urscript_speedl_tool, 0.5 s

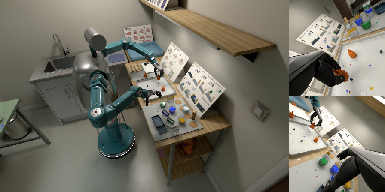R 18 760 808, 17 98 12, 80 -21 57, 96, tips 15 -12 123, 21 106 124, 4 106 125. L 90 826 1229, 0 100 0, -87 0 49, 20, tips 16 -28 124, 20 -63 126, 4 -63 125. Base. Camera 1832, -4 66 75, 100 6 0

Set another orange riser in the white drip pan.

speedl(in_tool([0.000, 0.000, 0.000, 0.00, 0.00, 0.00]), a=5) # right
rq_move(0) # right
set_thumb([0.000, 0.000, 0.000]) # right
set_index([0.000, 0.000, 0.000]) # right
set_middle([0.000, 0.000, 0.000]) # right
speedl(in_tool([0.000, -0.002, 0.036, 0.01, 0.04, 0.00]), a=5) # left
rq_move(242) # left
set_thumb([0.000, 0.000, 0.000]) # left
set_index([0.000, 0.000, 0.000]) # left
set_middle([0.000, 0.000, 0.000]) # left
set_base([0.000, 0.000, 0.000])
